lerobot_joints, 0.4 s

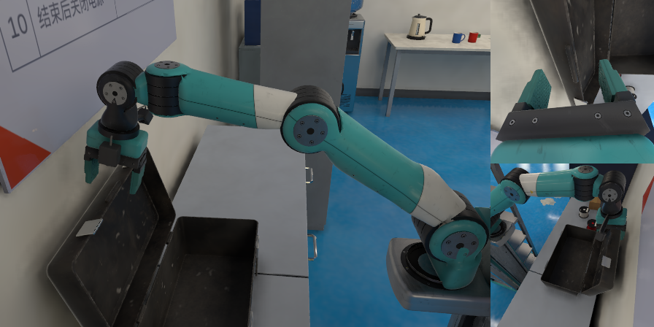R joints -3 47 40 2 79 90, 861 -68 358, 24 1 -97, -97 -3 -24, 72. Torso joints 873. Camera 541 558 768, 10 -86 -50, -99 -11 -1
{"j1.pos": -3.2, "j2.pos": 46.6, "j3.pos": 40.4, "j4.pos": 1.8, "j5.pos": 79.0, "j6.pos": 89.8, "grip.pos": 77, "t1.pos": 873.4}

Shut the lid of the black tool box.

{"j1.pos": -3.0, "j2.pos": 52.6, "j3.pos": 39.3, "j4.pos": 1.1, "j5.pos": 74.0, "j6.pos": 90.3, "grip.pos": 77, "t1.pos": 873.4}
